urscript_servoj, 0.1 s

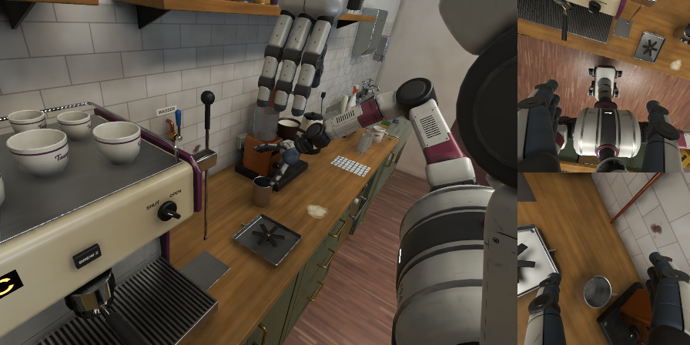R joints 145 55 0 97 1 -8 -24, 609 -465 226, 71 21 -68, 67 -50 55, 126, tips 0 -75 145, 23 74 147, 0 74 147, -23 74 147. L joints 163 -1 46 51 -12 -115 129, 388 41 676, 0 0 -100, 0 -100 0, 126, tips 0 76 145, 23 -74 147, 0 -74 147, -23 -74 147. Torso joints 342. Camera 276 436 774, 32 -79 -52, -90 -43 11
servoj([2.5376, 0.9535, -0.0081, 1.7009, 0.0113, -0.1347, -0.4142]) # right
rq_move(0) # right
set_thumb([0.000, -0.075, 0.145]) # right
set_index([0.023, 0.074, 0.147]) # right
set_middle([0.000, 0.074, 0.147]) # right
set_ring([-0.023, 0.074, 0.147]) # right
servoj([2.8449, -0.0261, 0.7959, 0.8945, -0.2131, -2.0077, 2.2566]) # left
rq_move(0) # left
set_thumb([0.000, 0.076, 0.145]) # left
set_index([0.023, -0.074, 0.147]) # left
set_middle([0.000, -0.074, 0.147]) # left
set_ring([-0.023, -0.074, 0.147]) # left
set_torso([0.342])

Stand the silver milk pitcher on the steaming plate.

servoj([2.4897, 1.1296, 0.0780, 1.8220, 0.0678, 0.1588, -0.2753]) # right
servoj([2.8449, -0.0267, 0.7958, 0.8924, -0.2133, -2.0093, 2.2563]) # left
